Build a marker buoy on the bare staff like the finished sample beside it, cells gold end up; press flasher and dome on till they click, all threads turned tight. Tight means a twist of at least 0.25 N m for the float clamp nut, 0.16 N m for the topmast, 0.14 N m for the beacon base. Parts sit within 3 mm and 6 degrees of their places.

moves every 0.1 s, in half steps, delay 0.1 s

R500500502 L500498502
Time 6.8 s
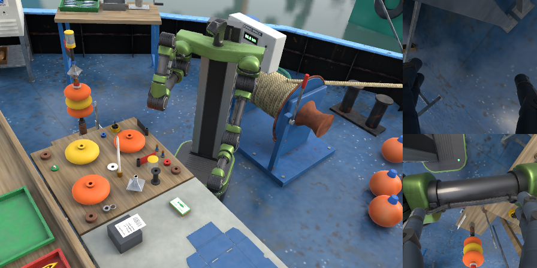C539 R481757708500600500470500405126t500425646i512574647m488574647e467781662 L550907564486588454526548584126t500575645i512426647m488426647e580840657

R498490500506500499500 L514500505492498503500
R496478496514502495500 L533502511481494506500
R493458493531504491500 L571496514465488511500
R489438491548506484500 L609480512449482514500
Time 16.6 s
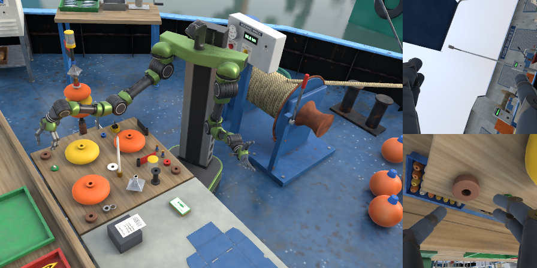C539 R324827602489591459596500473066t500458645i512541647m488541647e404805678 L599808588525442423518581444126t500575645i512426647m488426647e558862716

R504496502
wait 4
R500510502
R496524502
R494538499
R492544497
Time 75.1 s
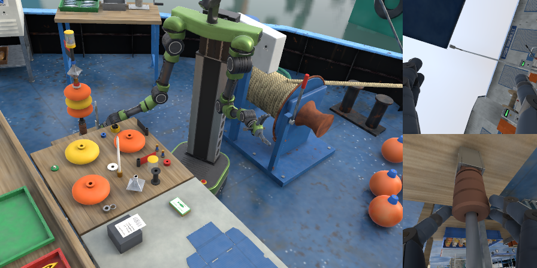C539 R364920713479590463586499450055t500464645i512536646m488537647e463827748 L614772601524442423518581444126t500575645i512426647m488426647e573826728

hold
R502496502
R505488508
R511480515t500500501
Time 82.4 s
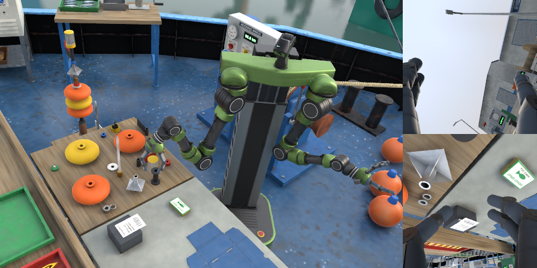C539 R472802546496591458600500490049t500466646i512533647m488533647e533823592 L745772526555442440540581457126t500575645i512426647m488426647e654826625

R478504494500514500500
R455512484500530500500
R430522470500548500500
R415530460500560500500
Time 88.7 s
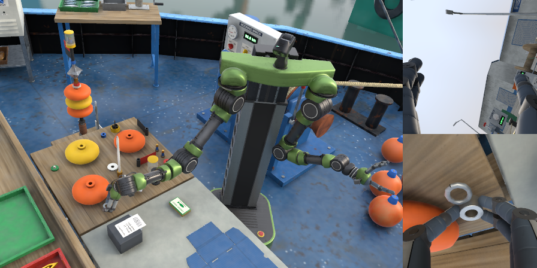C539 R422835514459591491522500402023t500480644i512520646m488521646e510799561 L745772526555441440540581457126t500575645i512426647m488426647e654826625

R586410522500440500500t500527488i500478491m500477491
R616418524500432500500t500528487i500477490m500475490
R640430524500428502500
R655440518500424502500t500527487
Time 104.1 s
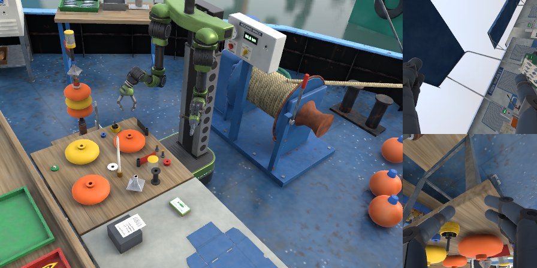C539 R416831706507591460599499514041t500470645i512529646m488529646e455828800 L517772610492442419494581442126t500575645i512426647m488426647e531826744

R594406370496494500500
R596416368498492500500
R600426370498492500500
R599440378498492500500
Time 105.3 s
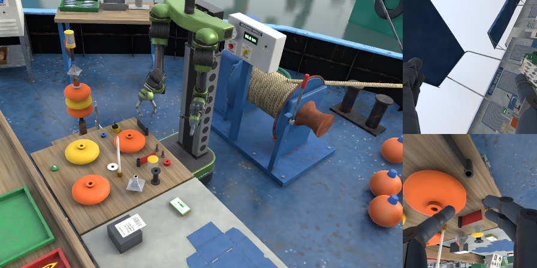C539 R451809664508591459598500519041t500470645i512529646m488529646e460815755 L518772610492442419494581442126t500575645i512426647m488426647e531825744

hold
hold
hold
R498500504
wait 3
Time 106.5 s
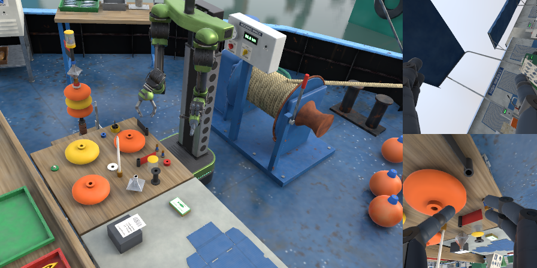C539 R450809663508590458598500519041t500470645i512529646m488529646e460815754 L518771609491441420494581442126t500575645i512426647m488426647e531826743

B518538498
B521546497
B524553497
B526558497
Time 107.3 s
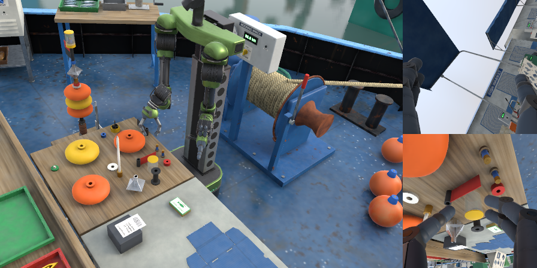C539 R462809618507591458599500517041t500470645i512529646m488529646e472815713 L528772563490442419493581442126t500575645i512426647m488426647e543826700

B527559496
B525554497
B522547498
B518540498
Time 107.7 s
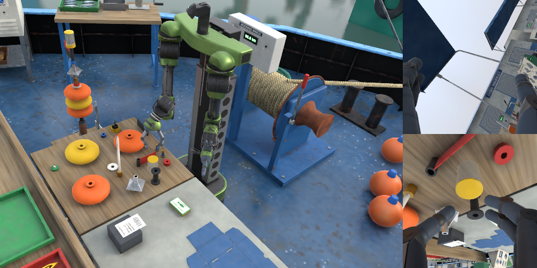C539 R468809593507591458599500516041t500470645i512529646m488529646e478815687 L534772537489442419492581442126t500575645i512426647m488426647e550825673

B514531498
B510522498
B506512500
hold
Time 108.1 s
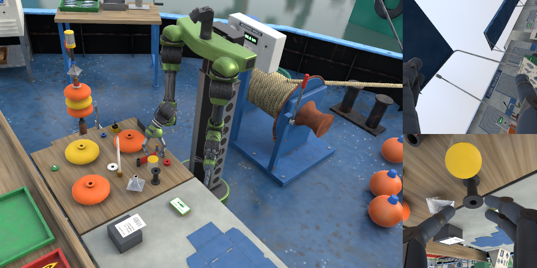C539 R470809580507591458599500515041t500470645i512529646m488529646e482815671 L536772524489442420492581442126t500575645i512426647m488426647e554825658

hold
hold
hold
hold
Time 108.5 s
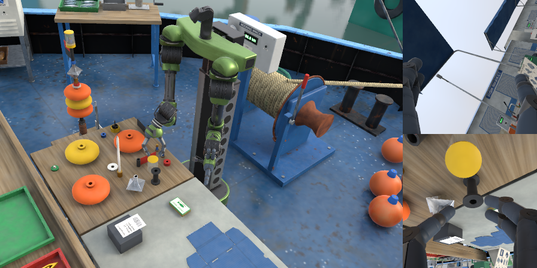C539 R470809581507591458599500516041t500470645i512529646m488529646e482815671 L536772525489441420492581442126t500575645i512426647m488426647e554825658

hold
hold
hold
hold
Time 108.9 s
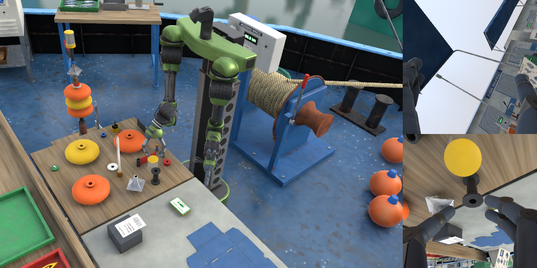C539 R470809580507591458599500516041t500470645i512529646m488529646e482815671 L536772524489442420492581442126t500575645i512426647m488426647e554826657

hold
hold
R512510499498498500500
R522524496498494500500
R523546494498492500500
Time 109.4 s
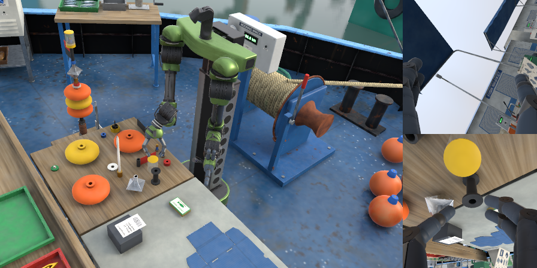C539 R471810580507591458599500516041t500470645i512529646m488529646e483815671 L536772524489442420492581442126t500575645i512426647m488426647e554826657

R513564493498492500500
R500576498
R492582503500500500500
R489574507500504500500
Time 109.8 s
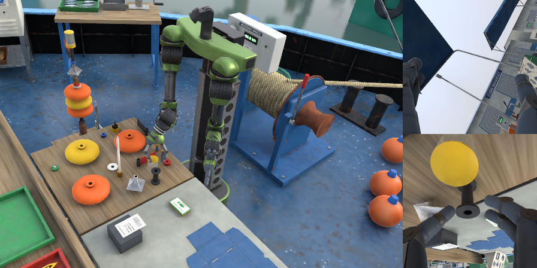C539 R473819579508590458598500520041t500470645i512529646m488529646e483818676 L536772524489442420492581442126t500575645i512426647m488426647e554826657

R489564507502506500500
R493542507
R495522506500504500500
R498508504
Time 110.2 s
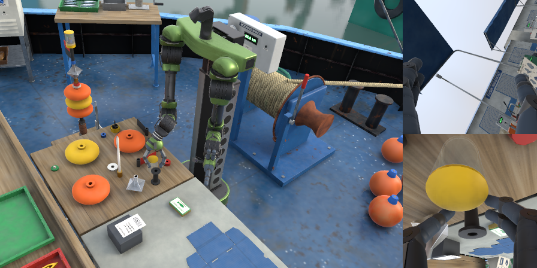C539 R472829579507591459599500517041t500470645i512529646m488529646e482820681 L536772524489442420492581442126t500575645i512426647m488426647e554826657

hold
R500500502
hold
R502500500
R503502490
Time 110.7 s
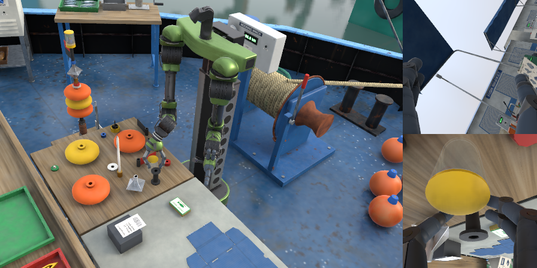C539 R471830579507591458599500516041t500470645i512529646m488529646e482820681 L536772524489442420492581442126t500575645i512426647m488426647e554826657

R504506476
R505510466
R505514460
R507514461
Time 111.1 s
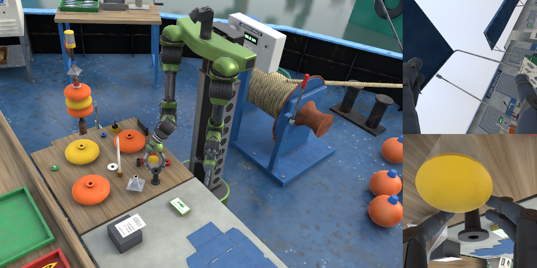C539 R472831576507591458599500516041t500470645i512529646m488529646e483820679 L536772524489442420492581442126t500575645i512426647m488426647e554826657

R507514462
R507510468
R504510474
R504506478
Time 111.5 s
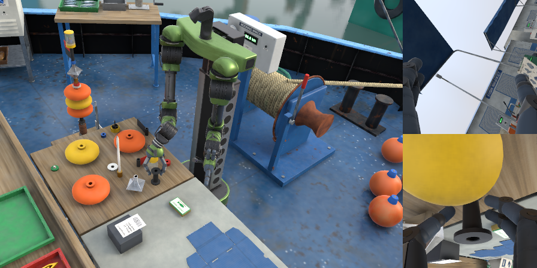C539 R473833569507591458599500516041t500470645i512529646m488529646e483817675 L536772524489442420492581442126t500575645i512426647m488426647e554826657

R504504482
hold
hold
R500500500
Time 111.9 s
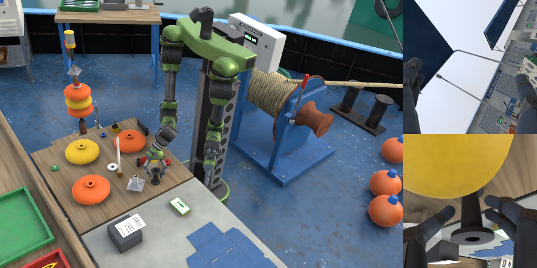C539 R473834567507591458599500516041t500470645i512529646m488529646e483816673 L536772524489442420492581442126t500575645i512426647m488426647e554825657

Rt500503500i500496500m500496500
Rt500504500m500495500
Ri500495500
Rt500504500i500496500m500495500
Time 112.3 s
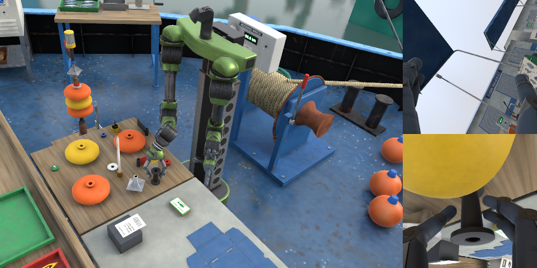C539 R473834567507591458599500516035t500473645i512526646m488526646e483816673 L536772524489442420492581442126t500575645i512426647m488426647e554825657

Rt500504500i500496500m500495500
Ri500496500m500495500
Rt500504500i500496500m500495500
Rt500504500i500496500m500495500
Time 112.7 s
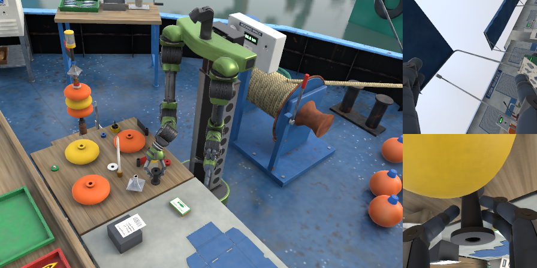C539 R473834567507591458599500516026t500477645i512521646m488520646e483816673 L536772524489442420492581442126t500575645i512426647m488426647e554825657

Ri500496500m500495500
Rt500499500i500496500m500501500
Rt500501500i500499500m500499500
Rt500512496i500492497m500491497
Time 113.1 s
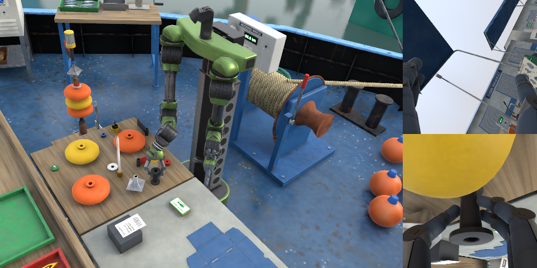C539 R473834567507591458599500516023t500478645i512518647m488519647e483816673 L536772524489442420492581442126t500575645i512426647m488426647e554825657

Rt500523490i500485494m500482493
Ri500484494
Ri500484494m500482493
Rt500519492
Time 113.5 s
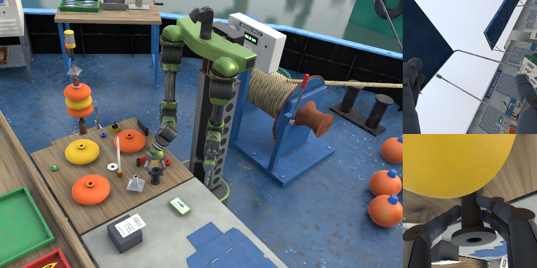C539 R473834567507591458599500516018t500482644i512517646m488517647e483816673 L536772524489442420492581442126t500575645i512426647m488426647e554825657

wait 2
R500482502
R498466502
R486446505500506500500
R469432509500512500500
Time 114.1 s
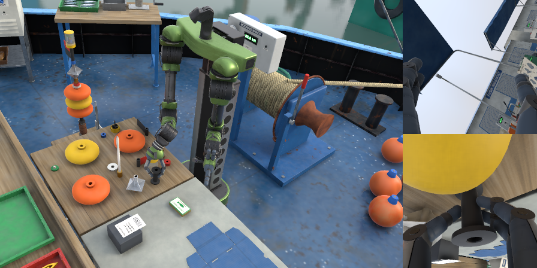C539 R473833567507591458599500517018t500482644i512517646m488517647e483816672 L536772524489442420492581442126t500575645i512426647m488426647e554826657

R438420519500518500500
R409416528500520500500
R388418544500520500500
R376428563500518500500
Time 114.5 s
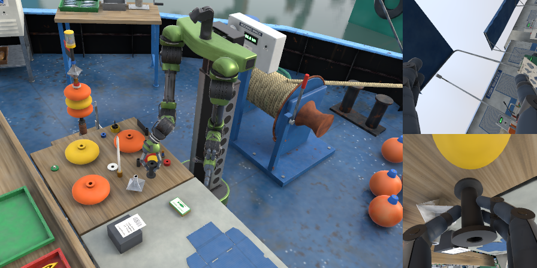C539 R466822568504591458600500509018t500482644i512517646m488517647e481814669 L536772524489442420492581442126t500575645i512426647m488426647e554825657

R372440585500514500500t500520492i500482493m500480492
R372450603500512502500t500523490i500480491m500478490
R377462620t500525488i500477490m500476489
R382470630500506502500t500526487i500476489m500475488
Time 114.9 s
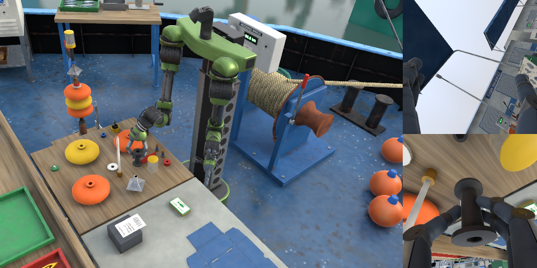C539 R446812579501591457600500501018t500482644i512517646m488517646e474814670 L536772524489442420492581442126t500575645i512426647m488426647e554825657

R388476637500504500500
R391480641500504500500
R395484645502504500500
R399486648502504500500
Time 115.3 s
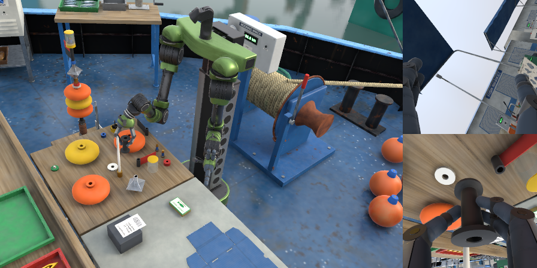C539 R428808598499590457600500498017t500482644i512517646m488517646e467818679 L536772524489442420492581442126t500575645i512426647m488426647e554825657

R402488650502506500500
R404490652500508502500
R408490655500510502500
R412490655500510502500
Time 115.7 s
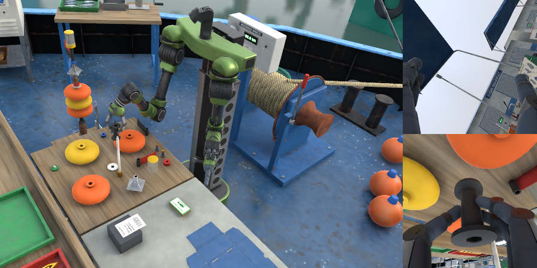C539 R410806623498590457600500495017t500482644i512517646m488517646e460822692 L536772524489442420492581442126t500575645i512426647m488426647e554825657

R416492657502512500500
R418492657502514500500
R420494660502514500500
R422494660500516500500
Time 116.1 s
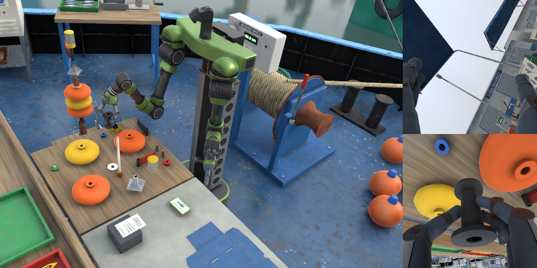C539 R398805644496590458599500490017t500482644i512517646m488517646e457823699 L536772524489442420492581442126t500575645i512426647m488426647e554825657

R424496662500516502500
R426496662500518502500
R428498662502520502500
R428498662502520500500
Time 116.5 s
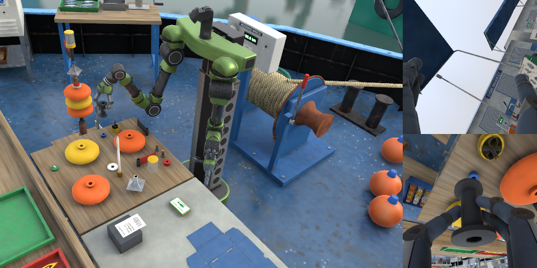C539 R384804671492590458598500480017t500482644i512517646m488517646e453824710 L536772524489441420492581442126t500575645i512426647m488426647e554826657

R428502660502522500500
R430504654502522500500
R437506643502522500500
R445510626502522500500
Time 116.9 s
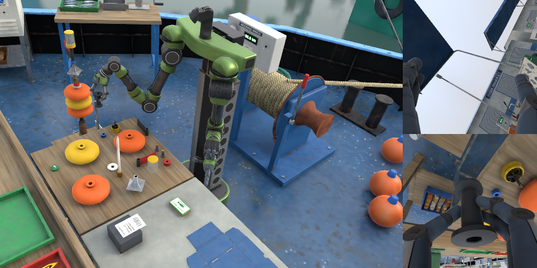C539 R374805692488590459596500471017t500482644i512517646m488517646e449823716 L536772524489441420492581442126t500575645i512426647m488426647e554826657

R455512602500522502500
R465512581500520502500
R479510552
hold
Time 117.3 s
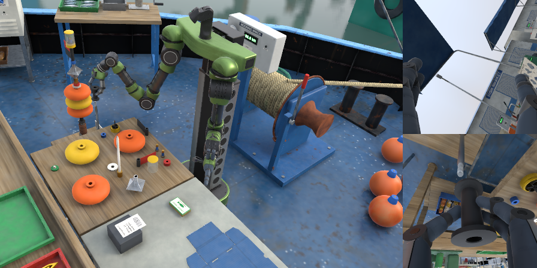C539 R365806710483590461592500460017t500482644i512517646m488517646e446822722 L536772524489441420492581442126t500575645i512426647m488426647e554826657

hold
R500498504502502500500
hold
R502498500
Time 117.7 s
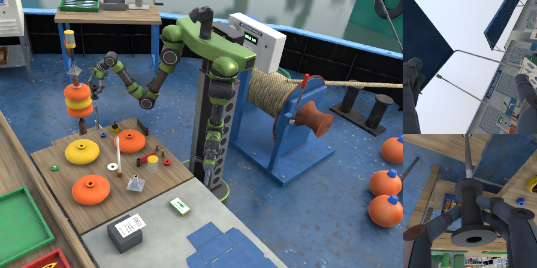C539 R364807713482591462590500457017t500482644i512517646m488517646e446822722 L536772524489442420492581442126t500575645i512426647m488426647e554826657

hold
hold
R502506498500500496500
R502514496503500490500
R502522496503500488500
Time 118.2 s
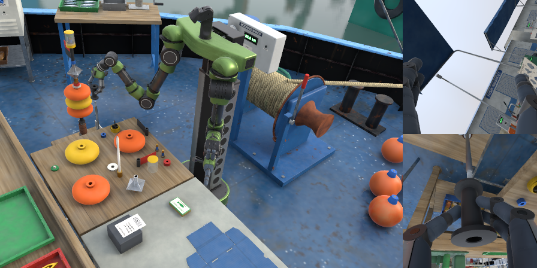C539 R364808713482591462590500457017t500482644i512517646m488517646e446822722 L536772524489442420492581442126t500575645i512426647m488426647e554826657

R502526496503500490500
R502528498
R502530500t500525488m500475488
R502538500
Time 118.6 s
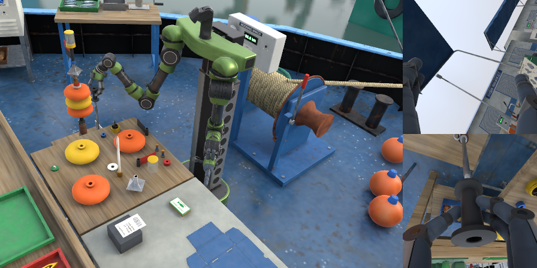C539 R364812713487592463590496457017t500482644i512517646m488517646e447822722 L536772524489442420492581442126t500575645i512426647m488426647e554826657

R502544500
R502550500
R502554500
R502562500
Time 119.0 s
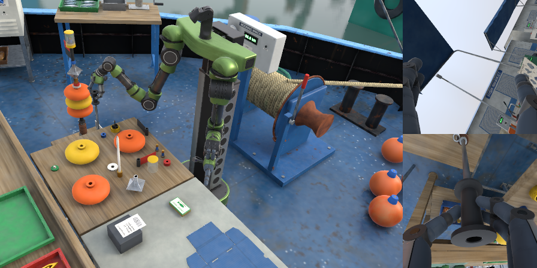C539 R364819713487592464590495457017t500482644i512517646m488517646e452824721 L536772524489442420492581442126t500575645i512426647m488426647e554826657

R502574500
R502594500
R502616500
R502632500
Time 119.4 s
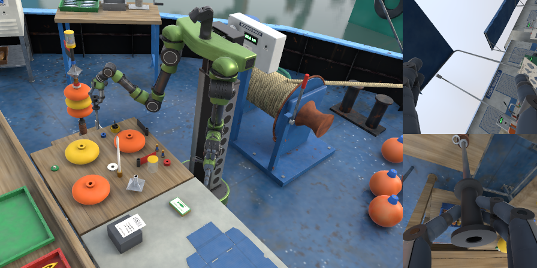C539 R364831713487592463590495457017t500482644i512517646m488517646e460826721 L536772524489442420492581442126t500575645i512426647m488426647e554826657

R502640500
R504644502
R504644502
R504646502
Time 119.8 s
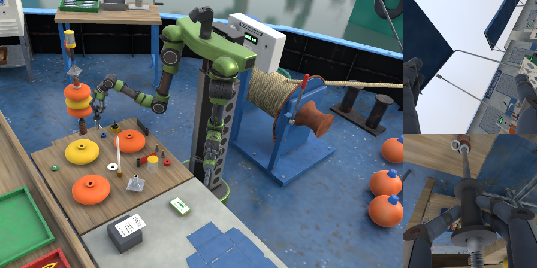C539 R364852712488592463590495457017t500482644i512517646m488517646e469828720 L536772524489442420492581442126t500575645i512426647m488426647e554826657

R502646500
R502646500
R502644500
R504636500t500525489i500476488
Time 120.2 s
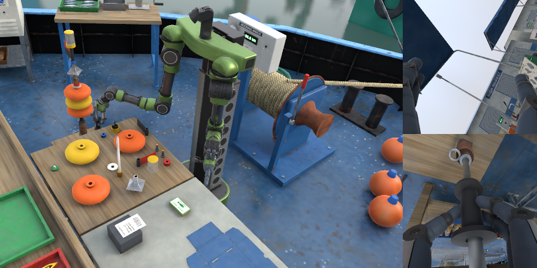C539 R364875712488592463590495457017t500482644i512517646m488517646e472828720 L536772524489442420492581442126t500575645i512426647m488426647e554826657

R504624500
R504604500
R502582500
R502558502
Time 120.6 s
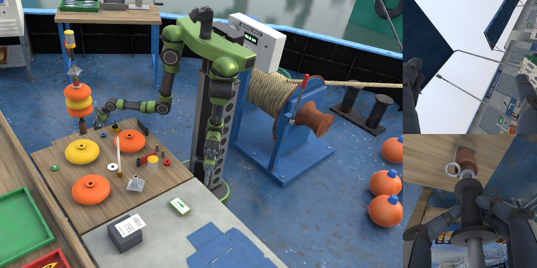C539 R364894712488592463590495457017t500482644i512516646m488516646e471828720 L536772524489442420492581442126t500575645i512426647m488426647e554826657

R502540502
hold
hold
hold
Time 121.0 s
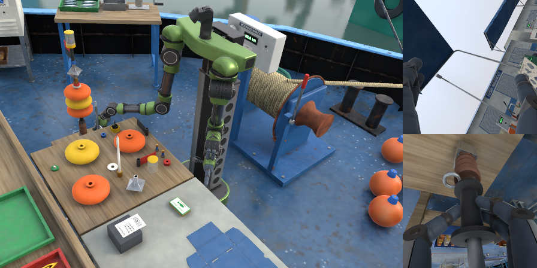C539 R364900712487592463590495457017t500482644i512516646m488516646e470828720 L536772524489442420492581442126t500575645i512426647m488426647e554826657

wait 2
Rt500513495i500488495m500487495
Rt500501500i500499500m500499500
Rt500499500i500501500m500501500
Rt500498500i500502500m500502500
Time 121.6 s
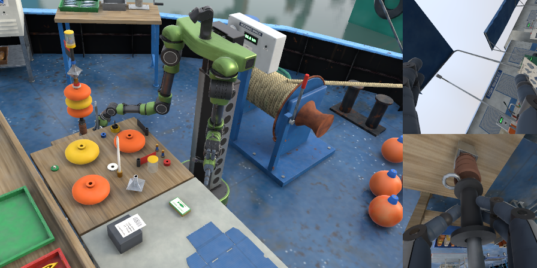C539 R364901713487592464590495457019t500481644i512517646m488517646e470828720 L536772524489442420492581442126t500575645i512426647m488426647e554826657

Rt500497500i500503500m500503500
Rt500492500i500509500m500510500
Rt500490501i500510500m500510500
Rt500494501
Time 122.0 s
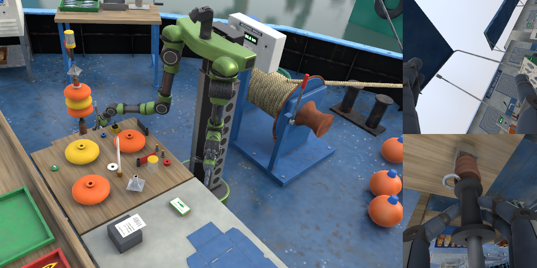C539 R364901713487592464590495457032t500475645i512523646m488524647e470828720 L536772524489442420492581442126t500575645i512426647m488426647e554826657

Rm500503500
hold
R504496504
R509492517t500499500
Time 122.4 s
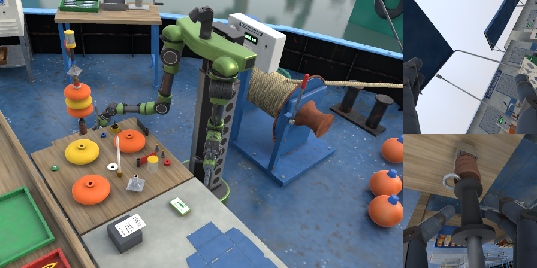C539 R364901713487592464590495457041t500470645i512529646m488529647e470828720 L536772524489442420492581442126t500575645i512426647m488426647e554826657

R514488527
R517486534
R519484536
R521484536
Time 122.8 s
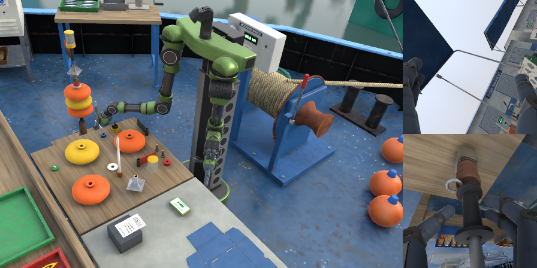C539 R365899716487592463590495457042t500470645i512529646m488529647e472828720 L536772524489442420492581442126t500575645i512426647m488426647e554826657

R521482538t500495500i500505500m500505500
R521482538
R527478538
R537470537500502500500
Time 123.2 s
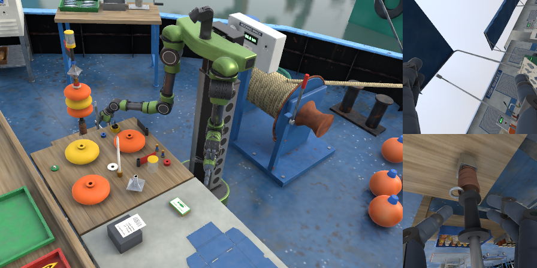C539 R368897722487592463590495457050t500466645i512533646m488532647e474828721 L536772524489442420492581442126t500575645i512426647m488426647e554826657

R554456527
R571438510
R585426493
R590420484502500498500
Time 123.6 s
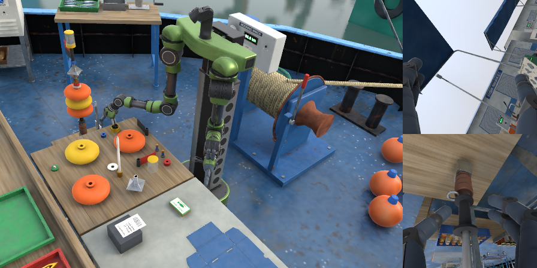C539 R376890726487592464590496456051t500465645i512534646m488534647e481829719 L536772524489441420492581442126t500575645i512426647m488426647e554826657

R584424481
R572434482500498500500
R553452489
R533470493498498500500
